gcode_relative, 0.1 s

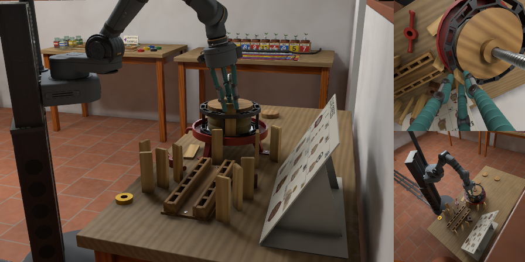R 538 -347 196, 18 -7 -98, 38 93 1, 28. Base. Camera 12 -1556 556, 30 90 -32, 95 -33 -2

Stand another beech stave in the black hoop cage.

G91 G1 X-3.5 Y-8.8 Z10.2 A-0.3 B-0.4 C-0.1 S36.4
